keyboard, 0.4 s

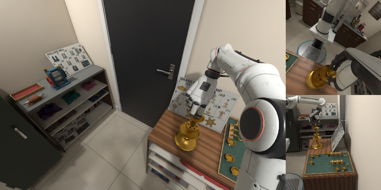R 298 506 433, 9 99 10, -67 14 -73, 36, tips 21 38 176, 34 94 178, 9 95 178, -14 58 85, -31 57 77. Base. Camera 1591, 0 67 75, 100 0 0

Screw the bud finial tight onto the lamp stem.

> s1 q36 x1 ring 0 -1 5 little 1 -1 5
